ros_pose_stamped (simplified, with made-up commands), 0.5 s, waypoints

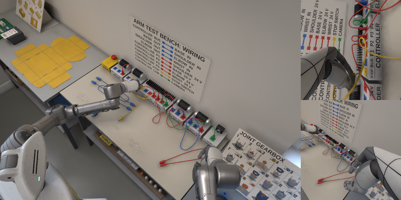R 563 -330 1123, -12 32 -94, 93 37 0, 12, tips 15 31 134, 17 71 135, 7 47 80, -11 43 71. L 795 293 913, 61 44 -66, -72 66 -22, 0, tips 18 -40 123, 19 -61 124, 7 -49 67, -11 -47 60. Base. Camera 132 -455 2058, 44 42 -79, 69 -73 0
right_pose: {position: {x: 0.5634, y: -0.3302, z: 1.1229}, orientation: {x: -0.554, y: -0.814, z: -0.099, w: 0.143}}
right_gripper: {position: 0.0120}
right_thumb: {thumb_x: 0.0153, thumb_y: 0.0306, thumb_z: 0.1340}
right_index: {index_x: 0.0167, index_y: 0.0705, index_z: 0.1350}
right_middle: {middle_x: 0.0068, middle_y: 0.0470, middle_z: 0.0803}
right_ring: {ring_x: -0.0107, ring_y: 0.0435, ring_z: 0.0713}
left_pose: {position: {x: 0.7954, y: 0.2933, z: 0.9125}, orientation: {x: -0.406, y: 0.816, z: 0.070, w: 0.406}}
left_gripper: {position: 0.0000}
left_thumb: {thumb_x: 0.0178, thumb_y: -0.0400, thumb_z: 0.1231}
left_index: {index_x: 0.0189, index_y: -0.0606, index_z: 0.1242}
left_middle: {middle_x: 0.0072, middle_y: -0.0491, middle_z: 0.0674}
left_ring: {ring_x: -0.0112, ring_y: -0.0471, ring_z: 0.0597}
base: {forward: 0.0000, left: 0.0000, turn_left: 0.000}

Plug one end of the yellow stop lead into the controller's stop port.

right_gripper: {position: 0.0119}
right_thumb: {thumb_x: 0.0149, thumb_y: 0.0303, thumb_z: 0.1339}
right_index: {index_x: 0.0165, index_y: 0.0710, index_z: 0.1351}
right_middle: {middle_x: 0.0067, middle_y: 0.0468, middle_z: 0.0802}
right_ring: {ring_x: -0.0107, ring_y: 0.0428, ring_z: 0.0709}
left_pose: {position: {x: 0.7954, y: 0.2930, z: 0.9125}, orientation: {x: -0.407, y: 0.816, z: 0.070, w: 0.405}}
left_gripper: {position: 0.0005}
left_thumb: {thumb_x: 0.0198, thumb_y: -0.0579, thumb_z: 0.1151}
left_index: {index_x: 0.0229, index_y: -0.0435, index_z: 0.1142}
left_middle: {middle_x: 0.0072, middle_y: -0.0491, middle_z: 0.0675}
left_ring: {ring_x: -0.0112, ring_y: -0.0471, ring_z: 0.0600}
base: {forward: 0.0001, left: 0.0000, turn_left: 0.000}
